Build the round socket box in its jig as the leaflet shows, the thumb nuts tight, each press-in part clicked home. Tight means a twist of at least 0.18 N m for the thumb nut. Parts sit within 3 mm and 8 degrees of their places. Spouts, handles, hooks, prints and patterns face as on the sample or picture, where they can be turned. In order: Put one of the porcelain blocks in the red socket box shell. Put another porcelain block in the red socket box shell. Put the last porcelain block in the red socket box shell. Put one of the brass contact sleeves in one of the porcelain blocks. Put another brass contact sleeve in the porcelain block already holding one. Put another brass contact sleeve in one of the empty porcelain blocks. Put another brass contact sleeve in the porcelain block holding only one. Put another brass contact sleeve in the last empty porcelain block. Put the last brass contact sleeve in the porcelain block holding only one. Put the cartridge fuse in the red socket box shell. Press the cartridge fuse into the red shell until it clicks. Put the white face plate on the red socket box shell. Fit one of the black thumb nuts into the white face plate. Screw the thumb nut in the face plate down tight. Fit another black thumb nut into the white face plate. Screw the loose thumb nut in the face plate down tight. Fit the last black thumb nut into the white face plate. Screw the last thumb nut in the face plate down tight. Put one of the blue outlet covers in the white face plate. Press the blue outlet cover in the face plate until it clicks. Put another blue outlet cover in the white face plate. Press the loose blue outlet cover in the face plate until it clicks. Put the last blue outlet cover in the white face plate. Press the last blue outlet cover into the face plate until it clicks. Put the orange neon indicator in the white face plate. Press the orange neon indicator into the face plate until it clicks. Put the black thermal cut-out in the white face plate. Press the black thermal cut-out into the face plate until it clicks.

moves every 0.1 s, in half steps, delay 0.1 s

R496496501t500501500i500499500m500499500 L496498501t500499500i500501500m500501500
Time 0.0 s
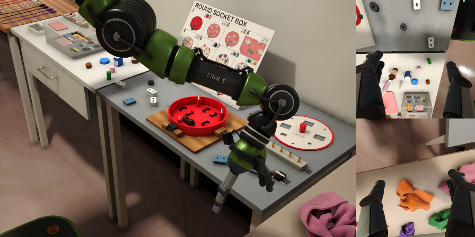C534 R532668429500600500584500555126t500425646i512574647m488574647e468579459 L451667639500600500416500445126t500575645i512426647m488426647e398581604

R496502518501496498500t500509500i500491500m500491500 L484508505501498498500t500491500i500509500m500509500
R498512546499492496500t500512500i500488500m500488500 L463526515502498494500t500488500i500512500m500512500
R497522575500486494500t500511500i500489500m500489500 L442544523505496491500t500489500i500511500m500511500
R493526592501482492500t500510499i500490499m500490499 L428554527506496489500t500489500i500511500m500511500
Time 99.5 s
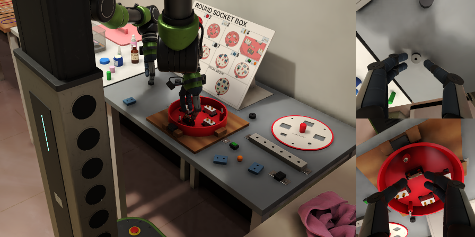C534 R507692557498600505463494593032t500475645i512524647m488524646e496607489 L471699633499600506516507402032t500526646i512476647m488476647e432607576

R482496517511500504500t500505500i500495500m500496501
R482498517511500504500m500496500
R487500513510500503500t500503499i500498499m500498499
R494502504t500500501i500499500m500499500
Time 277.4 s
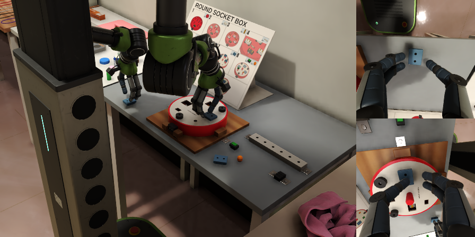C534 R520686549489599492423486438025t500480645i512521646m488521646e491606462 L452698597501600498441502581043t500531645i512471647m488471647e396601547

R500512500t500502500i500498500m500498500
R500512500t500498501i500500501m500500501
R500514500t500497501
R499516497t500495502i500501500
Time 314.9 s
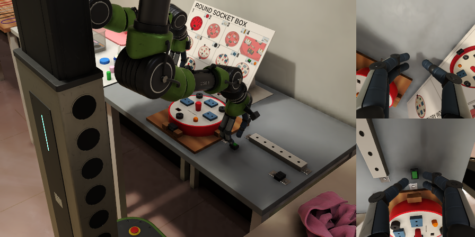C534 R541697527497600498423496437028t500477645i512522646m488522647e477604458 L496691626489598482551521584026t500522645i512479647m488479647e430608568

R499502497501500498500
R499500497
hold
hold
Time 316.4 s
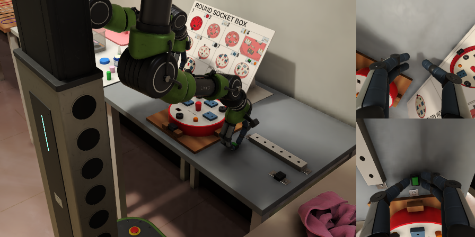C534 R542703526497600498422497438021t500480645i512519647m488518647e479605460 L496691626489598482551521584026t500522645i512479647m488479647e431608568

Rt500504500i500495500m500495500
Rt500504500i500495500m500495500
Rt500501499i500499499m500498499
Rt500505498i500497498m500496498
Rt500508496i500494497m500494497
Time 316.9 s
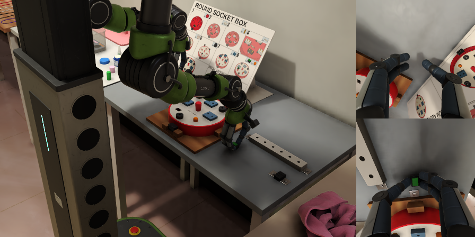C534 R542703526498600498422497438016t500482646i512515647m488515647e479605460 L496691626489598482551521584026t500522645i512479647m488479647e430608568

Rt500510496m500493497
R498498499t500509497i500494498
R498492499
R494484498i500493498
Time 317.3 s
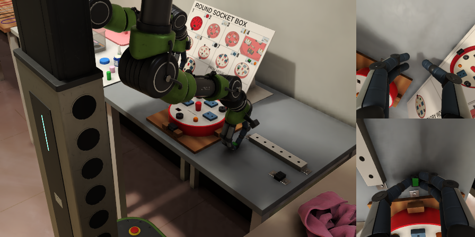C534 R542703527498600498422497438014t500484644i512515646m488514646e479605460 L496691626489598482551521584026t500522645i512479647m488479647e430608568

R477468495
R454454493
R428444502
R412442518
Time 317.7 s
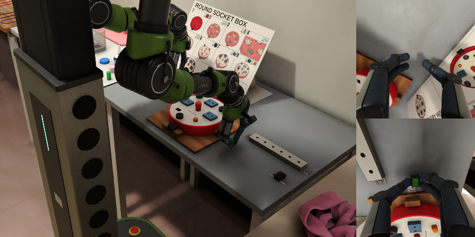C534 R538698526498600498422497438014t500484645i512515646m488514646e477604456 L496691626489598482551521584026t500522645i512479647m488479647e430608568

R404448536
R404454551499500502500
R408462563
R413466573
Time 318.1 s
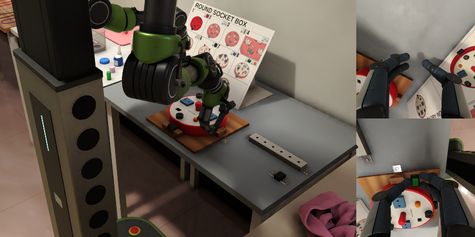C534 R522688531498600498422497438014t500484645i512515646m488514646e484601445 L496691626489598482551521584026t500522645i512479647m488479647e430608568

R418472583
R422476590
R431486595499500502500
R439496598
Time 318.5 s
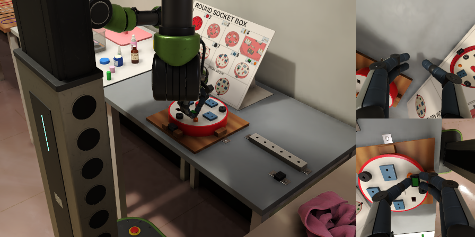C534 R508683546498600498422497438014t500484645i512515646m488514646e495605453 L496691626489598482551521584026t500522645i512479647m488479647e431608568

R453512586
R468524567499500502500
R483526539
R493516515
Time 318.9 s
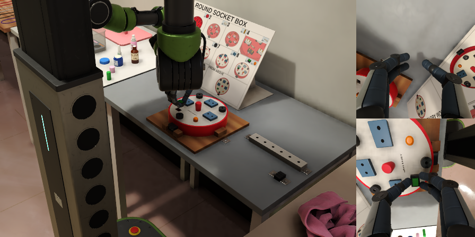C534 R499685562497600497422496438014t500484645i512515646m488514646e496607469 L496691626489598482551521584026t500522645i512479647m488479647e430608568

R497508501
R499502496
hold
hold
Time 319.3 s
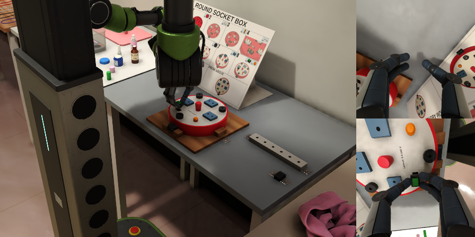C534 R498687564497600497422496438014t500484645i512515646m488514646e495608472 L496691626489598482551521584026t500522645i512479647m488479647e430608568

hold
hold
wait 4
R498506499500498500500
R496510499499496502500
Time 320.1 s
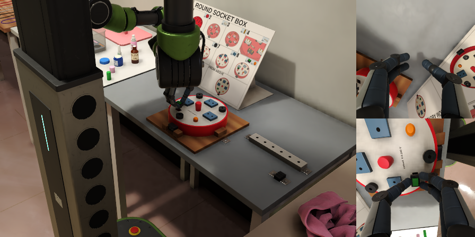C534 R498687564497600497422496438014t500484645i512515646m488514646e495608472 L496691626489598482551521584026t500522645i512479647m488479647e430608568

R496512499
R499512497
R501512498
R501510498
